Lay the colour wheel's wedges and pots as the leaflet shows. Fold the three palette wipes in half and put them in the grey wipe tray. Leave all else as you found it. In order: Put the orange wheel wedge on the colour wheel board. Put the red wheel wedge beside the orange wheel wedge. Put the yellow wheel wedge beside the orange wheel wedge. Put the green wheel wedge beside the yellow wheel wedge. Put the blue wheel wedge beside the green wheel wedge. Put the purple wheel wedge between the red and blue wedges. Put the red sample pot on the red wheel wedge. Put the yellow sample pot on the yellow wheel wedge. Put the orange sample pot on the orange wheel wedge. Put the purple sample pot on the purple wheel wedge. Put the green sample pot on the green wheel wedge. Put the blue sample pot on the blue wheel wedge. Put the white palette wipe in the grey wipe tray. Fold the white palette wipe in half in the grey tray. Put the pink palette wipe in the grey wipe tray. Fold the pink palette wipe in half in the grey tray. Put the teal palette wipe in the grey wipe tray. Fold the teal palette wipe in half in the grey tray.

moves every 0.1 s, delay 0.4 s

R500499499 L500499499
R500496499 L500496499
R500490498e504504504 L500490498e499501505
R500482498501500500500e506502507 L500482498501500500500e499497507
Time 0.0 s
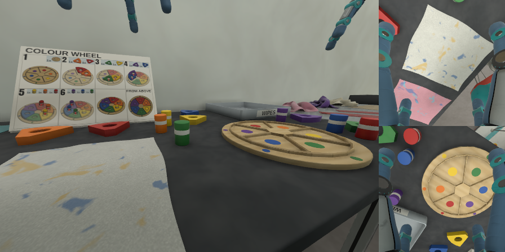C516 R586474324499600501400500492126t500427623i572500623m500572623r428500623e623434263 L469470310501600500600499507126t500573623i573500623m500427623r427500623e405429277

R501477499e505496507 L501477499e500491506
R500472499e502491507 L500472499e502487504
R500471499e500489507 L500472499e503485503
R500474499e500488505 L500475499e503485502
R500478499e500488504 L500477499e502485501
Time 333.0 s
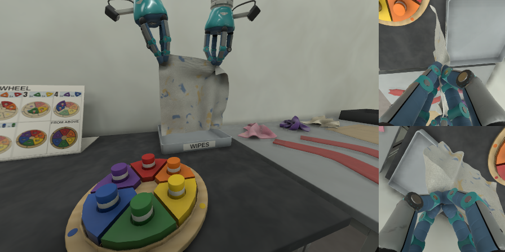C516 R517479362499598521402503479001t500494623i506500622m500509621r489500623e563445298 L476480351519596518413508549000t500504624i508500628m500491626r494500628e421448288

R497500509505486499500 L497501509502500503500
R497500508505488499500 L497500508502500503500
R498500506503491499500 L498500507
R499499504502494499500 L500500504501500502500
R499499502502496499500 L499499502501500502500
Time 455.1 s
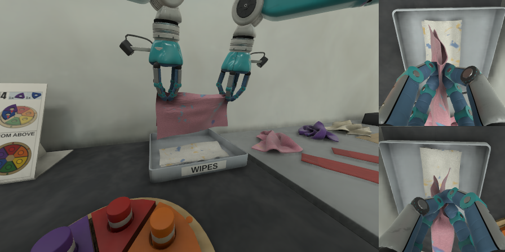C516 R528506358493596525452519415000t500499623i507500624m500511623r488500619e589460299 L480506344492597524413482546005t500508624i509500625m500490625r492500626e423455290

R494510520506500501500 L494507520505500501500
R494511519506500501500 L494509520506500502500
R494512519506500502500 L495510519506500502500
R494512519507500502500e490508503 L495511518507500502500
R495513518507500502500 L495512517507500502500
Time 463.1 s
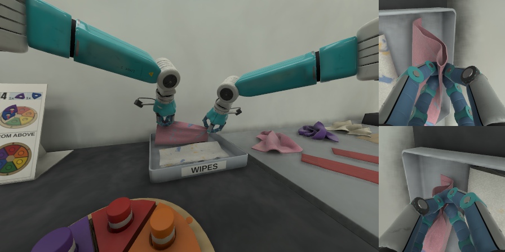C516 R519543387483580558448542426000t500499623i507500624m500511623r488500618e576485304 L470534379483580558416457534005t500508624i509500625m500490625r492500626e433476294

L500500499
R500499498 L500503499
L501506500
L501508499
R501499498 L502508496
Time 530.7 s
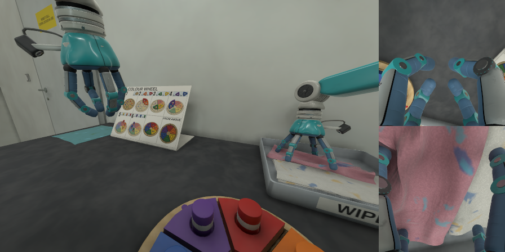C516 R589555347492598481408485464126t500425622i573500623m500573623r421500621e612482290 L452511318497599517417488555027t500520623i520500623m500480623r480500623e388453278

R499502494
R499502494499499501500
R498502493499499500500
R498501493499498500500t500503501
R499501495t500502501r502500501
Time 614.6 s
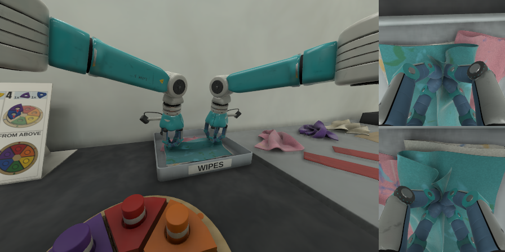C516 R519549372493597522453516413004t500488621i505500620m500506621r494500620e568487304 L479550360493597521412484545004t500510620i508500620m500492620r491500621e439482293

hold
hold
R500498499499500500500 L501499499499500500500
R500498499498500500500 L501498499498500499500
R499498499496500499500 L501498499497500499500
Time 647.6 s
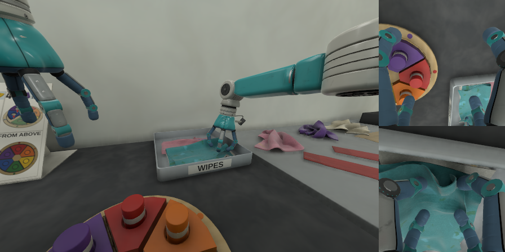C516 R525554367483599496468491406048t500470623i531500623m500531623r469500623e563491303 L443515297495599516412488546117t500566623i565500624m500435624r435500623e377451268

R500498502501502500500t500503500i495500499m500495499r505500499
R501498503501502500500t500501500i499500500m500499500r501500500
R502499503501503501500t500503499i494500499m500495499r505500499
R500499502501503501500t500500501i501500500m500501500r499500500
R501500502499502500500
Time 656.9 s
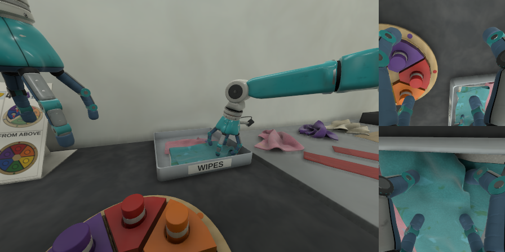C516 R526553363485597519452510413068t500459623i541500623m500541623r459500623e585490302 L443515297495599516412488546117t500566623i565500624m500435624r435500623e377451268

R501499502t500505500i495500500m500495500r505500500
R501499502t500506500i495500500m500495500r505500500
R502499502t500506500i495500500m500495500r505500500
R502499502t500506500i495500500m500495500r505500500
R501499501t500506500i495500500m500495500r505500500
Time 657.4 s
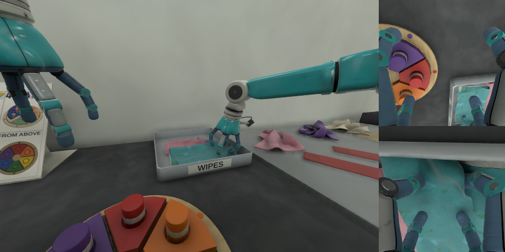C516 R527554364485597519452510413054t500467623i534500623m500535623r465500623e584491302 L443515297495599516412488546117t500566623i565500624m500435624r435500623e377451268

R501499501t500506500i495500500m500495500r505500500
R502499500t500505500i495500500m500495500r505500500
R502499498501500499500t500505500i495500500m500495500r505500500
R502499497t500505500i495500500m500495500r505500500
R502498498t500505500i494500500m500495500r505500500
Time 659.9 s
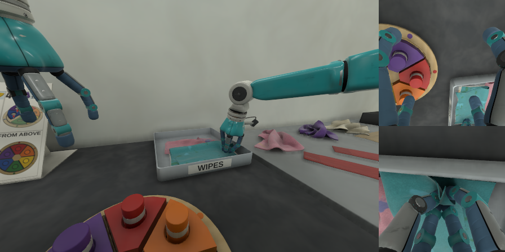C516 R531554363489597521452514413000t500494625i512500626m500506627r493500628e587490301 L443515297495599516412488546117t500566623i565500624m500435624r435500623e377451268

R499493498
R499493498
R500496498
hold
hold
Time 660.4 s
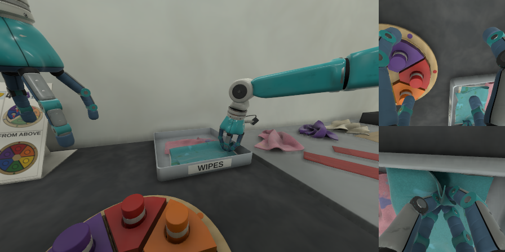C516 R530552363489597521452514413000t500495625i511500626m500504625r493500625e588489301 L443515297495599516412488546117t500566623i565500624m500435624r435500623e377451268

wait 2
R500498499
R500498498
R499498497499500499500
R499497496e498496501
R499497495e501495500
R500497495
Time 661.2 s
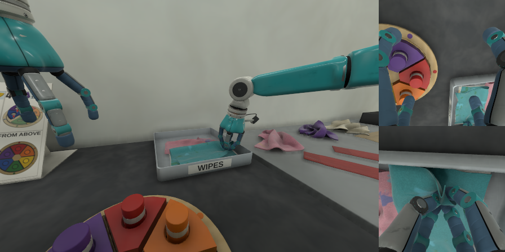C516 R530551362489597521452514413000t500495625i511500626m500504625r493500625e588489301 L443515297495599516412488546117t500566623i565500624m500435624r435500623e377451268

R500498494499500500500
R500497494499500499500
R500498494499500499500
R500498494499500500500
R500499493499500500500
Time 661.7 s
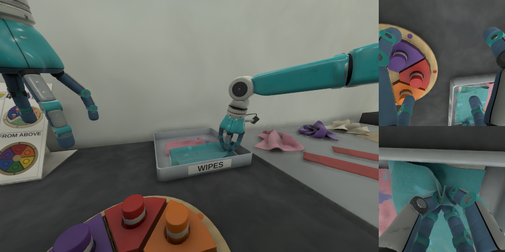C516 R530551360490597520452513413000t500495625i511500626m500504625r493500625e588488301 L443515297495599516412488546117t500566623i565500624m500435624r435500623e377451268

R500499493
R500500494499500500500
R500500494
R500500494
R500500496
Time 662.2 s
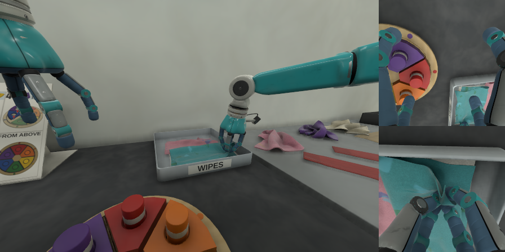C516 R530551357491598518452512413000t500495625i511500626m500504625r493500625e589487301 L443515297495599516412488546117t500566623i565500624m500435624r435500623e377451268

R501500497
hold
hold
hold
R499498499499500499500t500513492i478500488m500483489r518500488
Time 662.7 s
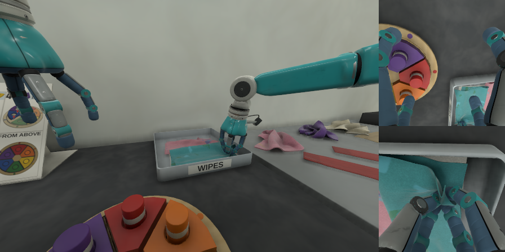C516 R530552355491598517452511413000t500495625i511500626m500504625r493500625e591488300 L443515297495599516412488546117t500566623i565500624m500435624r435500623e377451268

R499499498t500501496i492500493m500497495r505500494
R498499498t500487499i507500497m500513498r489500497
R499499498499500500500t500482499i512500497m500519498r484500498
R499499498t500481499i513500498m500521499
R498499497499500500500t500489499i510500500m500514500
Rt500496500i504500501m500506501
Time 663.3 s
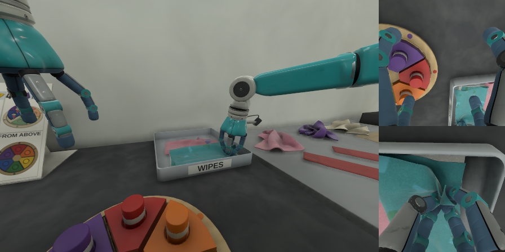C516 R530552354492598516452511413000t500493623i513500624m500506623r491500624e590488300 L443515297495599516412488546117t500566623i565500624m500435624r435500623e377451268

R499499498499500499500m500501501
R499499498
R498499497499500500500t500501500m500499500
hold
R499499498499500500500
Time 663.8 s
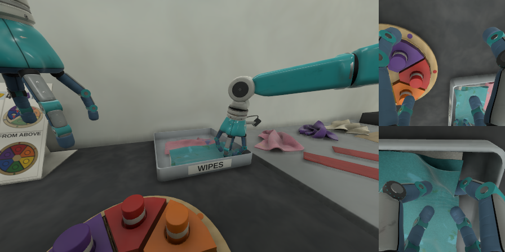C516 R529552353492599515452509413036t500476623i524500623m500525623r477500623e590488301 L443515297495599516412488546117t500566623i565500624m500435624r435500623e377451268

hold
R500498499499500499500
hold
R500499500
R500499500
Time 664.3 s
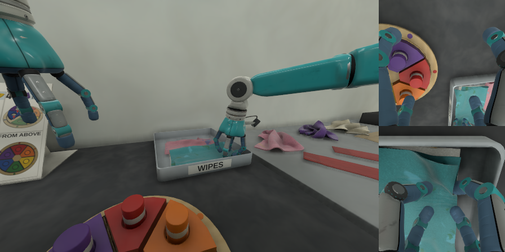C516 R528553352493599513453508412034t500476623i524500623m500524623r476500623e589488301 L443515297495599516412488546117t500566623i565500624m500435624r435500623e377451268

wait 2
R500498499499500500500
R501498499497499500500
R501498498495499499500
R501498498493500498500
R502497498493500498500
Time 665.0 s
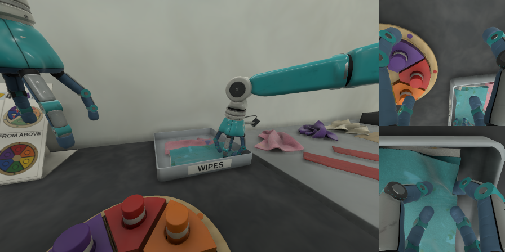C516 R529553353494599512453508412034t500476623i524500623m500524623r476500623e588488301 L443515297495599516412488546117t500566623i565500624m500435624r435500623e377451268

R503496497494500499500
R503495497496500499500
R503494497497500499500
R503494497497500499500
R503494497
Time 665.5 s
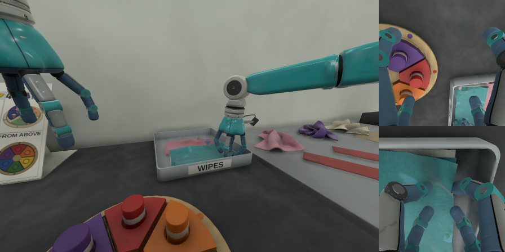C516 R529552352496600502453500412034t500476623i524500623m500524623r476500623e585488302 L443515297495599516412488546117t500566623i565500624m500435624r435500623e377451268

R503494497
R503493498
R502493498501500500500
R501493497
R501493497
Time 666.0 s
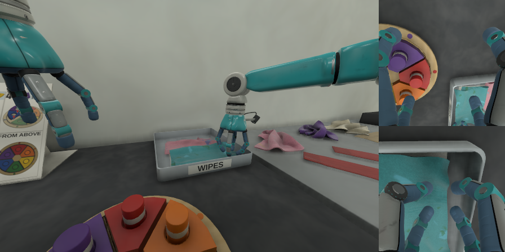C516 R531550351497600496453495412034t500476623i524500623m500524623r476500623e584487302 L443515297495599516412488546117t500566623i565500624m500435624r435500623e377451268

R502493498501500501500
R502493498
R501494498501500500500
R501495498501500500500
R501496498
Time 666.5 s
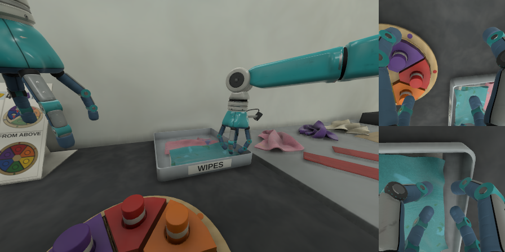C516 R532547350497600497453496412034t500476623i524500623m500524623r476500623e586485302 L443515297495599516412488546117t500566623i565500624m500435624r435500623e377451268

hold
hold
hold
R500497499t500493500i507500500m500506500r493500500
R501495499501500500500t500496500i504500500m500504500r496500500
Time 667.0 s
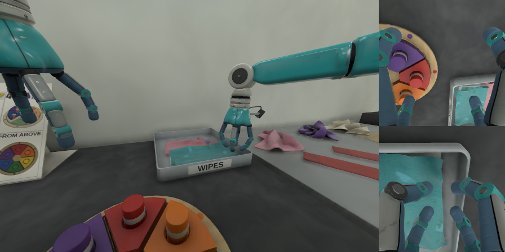C516 R533545349496600499453497412034t500476623i524500623m500524623r476500623e589484301 L443515297495599516412488546117t500566623i565500624m500435624r435500623e377451268

R501492499t500489500i512500500m500511500r489500500
R502490499501500499500t500497500i503500500m500503500r497500500
R503487498502500499500t500490500i510500500m500510500r490500500
R504485497502500499500t500485500i515500500m500516500r484500500
R505484497502500499500t500477500i523500500m500523500r477500500
R505485497502500499500t500474500i527500500m500527500r473500500e505487499
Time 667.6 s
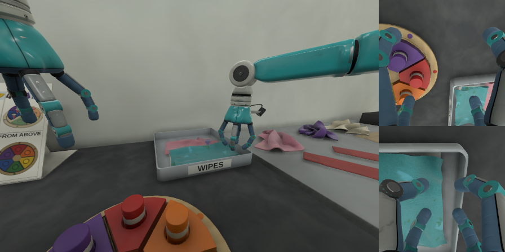C516 R533543349497600500453498412050t500468623i532500624m500532623r468500623e589483301 L443515297495599516412488546117t500566623i565500624m500435624r435500623e377451268

R505484497502500499500t500482499i523500499m500522499r478500499e506487498
R506485496502500499500t500487499i514500499m500514499r486500499
R507485495502500500500t500494499
R507485495502500501500t500497500
R507485495502500501500t500499500
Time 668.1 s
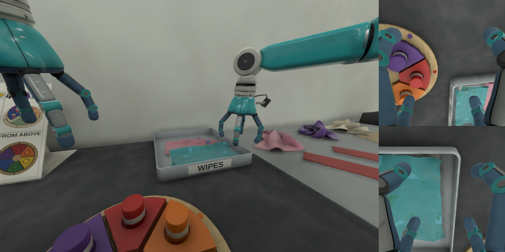C516 R535536348498600503453502412100t500442624i556500624m500556624r444500624e592479300 L443515297495599516412488546117t500566623i565500624m500435624r435500623e377451268

R507486495502500501500
R508486495502500500500
R508487494502500500500
R508487494502500501500
R508486494502500501500
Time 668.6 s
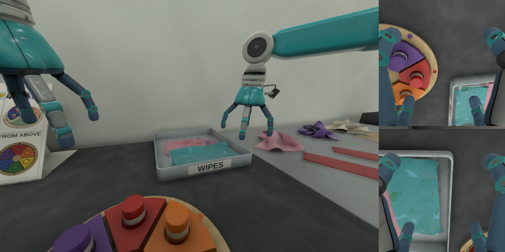C516 R539528346498600508453506412119t500434623i565500623m500566623r434500623e599474298 L443515297495599516412488546117t500566623i565500624m500435624r435500623e377451268

R508486495502500500500
R508487495502500500500
R507489495
R506491496501500501500
R503493497
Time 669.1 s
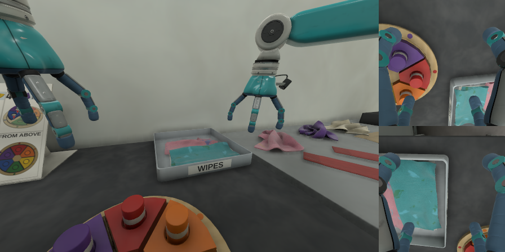C516 R543522344497599511453508412119t500433623i566500623m500566623r434500623e603471295 L443515297495599516412488546117t500566623i565500624m500435624r435500623e377451268

R502495498501500500500
hold
hold
R500498499
hold
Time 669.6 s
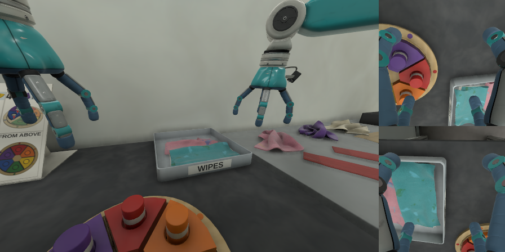C516 R546518342496599513453510412119t500433623i566500623m500566623r434500623e607469293 L443515297495599516412488546117t500566623i565500624m500435624r435500623e377451268

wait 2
L503500502t500491500i493500500m500507500r508500500
L505501504500501500500t500487500i489500500m500511500r512500500
L509502508500502499500i489500500m500511500r512500500
L512503511499503499500t500493500i490500500m500511500r511500500
L515505515499504499500t500496500i489500500m500511500r512500500
L518507518499504498500t500496500i489500500m500511500r512500500
L520507520500504498500t500495500i489500500m500511500r512500500
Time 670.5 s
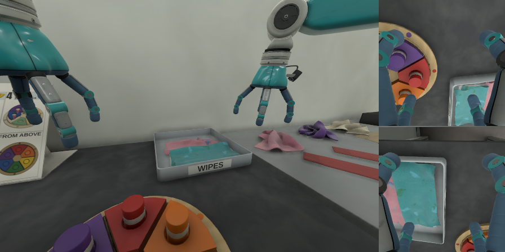C516 R546518342496599514453510412119t500433623i566500623m500566623r434500623e608469292 L444516298495599516412488546105t500559623i560500624m500440624r441500623e378451269

L521507521500504498500t500493500i489500500m500511500r512500500
L521507521499504498500t500492500i489500500m500510500r505500500
L521507521499505498500t500492500i495500500m500506500r505500500
L521507521500505498500t500489500i495500500m500504500r503500500
L522507521500504497500t500497500i494500499m500506499r508500499
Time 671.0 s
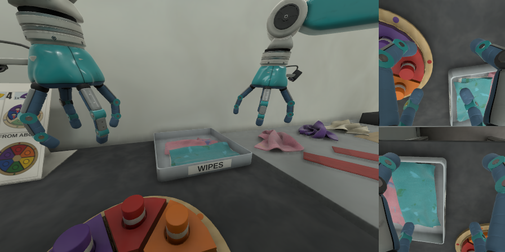C516 R546518342496599514453510412119t500433623i566500623m500566623r434500623e608469292 L452519307499599515415491552080t500550623i545500624m500456624r458500623e385455276

L521507521499504497500t500497500i497500500m500502500r502500500
L521507521499504498500t500497499i496500499m500503499r503500499
L521507521500505498500t500492498i492500498m500508498r507500498
L522507521500505498500t500498500i499500500m500501500r501500500
L521506521500504498500t500499500i503500500m500497500r497500500
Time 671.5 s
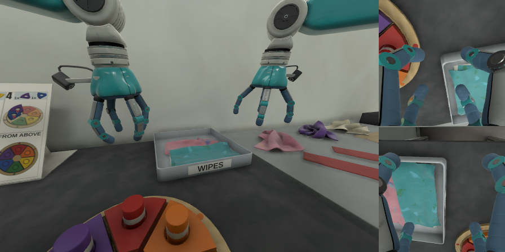C516 R546518342496599514453510412119t500433623i566500623m500566623r434500623e608469292 L465524320504599513420496559057t500538624i533500623m500467623r468500623e398462286

L521507521500504498500t500501501i505500501m500495501r495500501
L521507520499505498500
L521507520499505497500
L521508521500505497500
L519510519500504498500
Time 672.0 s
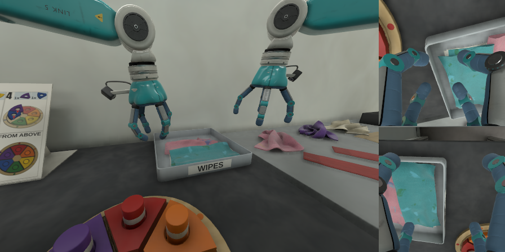C516 R546518342496599514453510412119t500433623i566500623m500566623r434500623e608469292 L475528331508599511424499565050t500534623i530500623m500470623r470500622e408466290

L514511513500503498500
L508511508
L504511505500500499500
L502512503499500499500
L502512501
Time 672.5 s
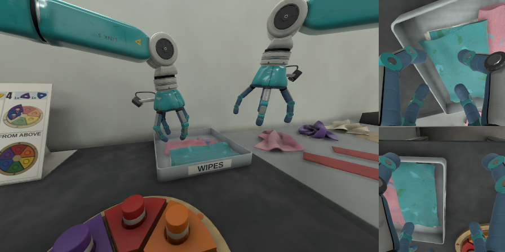C516 R546518342496599514453510412119t500433623i566500623m500566623r434500623e608469292 L486534342513599508430503572053t500534623i533500623m500467623r467500623e422473293

L501512500
L500511500500500499500
L501511501
L501511501499500499500
L500511501
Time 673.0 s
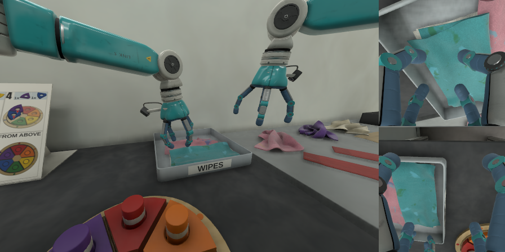C516 R546518342496599514453510412119t500433623i566500623m500566623r434500623e608469292 L489541345515599506432506573053t500534623i533500623m500467623r467500623e427478294

L500509501
L501507500
L501505499500500499500
L500503500
hold
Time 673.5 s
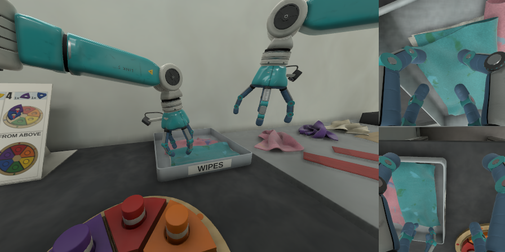C516 R546518342496599514453510412119t500433623i566500623m500566623r434500623e608469292 L489548346517598505432508573053t500534623i533500623m500467623r467500623e428483294

hold
hold
L500499499
L499502499
L499504498
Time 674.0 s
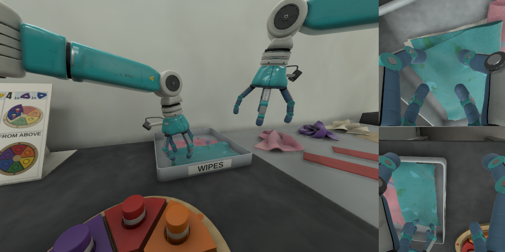C516 R546518342496599514453510412119t500433623i566500623m500566623r434500623e608469292 L489551346517598505432508573053t500534623i533500623m500467623r467500623e429485294

L499504498
L499504498
L499504498
L500504499499501500500
L500503499
L500501499500500500500
